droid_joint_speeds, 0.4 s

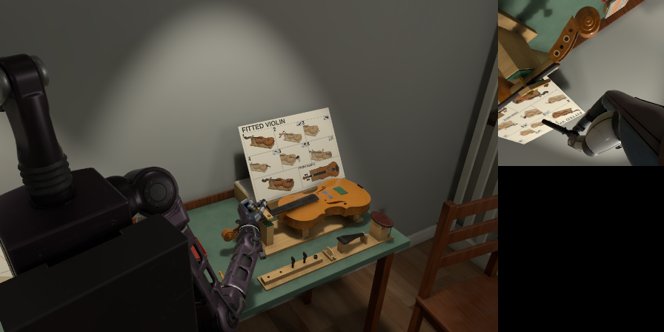R joints -27 5 57 101 -35 11 -44, 212 -591 206, 16 -96 22, 98 13 -13, 0, tips 13 28 105, 14 43 105, 5 37 56, -9 35 50, -18 34 45. Torso joints 805. Base. Camera -533 97 903, 66 -57 -49, -66 -75 -1

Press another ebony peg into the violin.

[0.75, 0.02, -0.10, 0.01, -0.57, -0.58, -0.68, 1.00, 0.000, 0.000, 0.000, 0.000, 0.000, 0.000, 0.000, 0.000, 0.000, 0.000, 0.000, 0.000, 0.000, 0.000, 0.000, 0.000, 0.000, 0.000, 0.000]
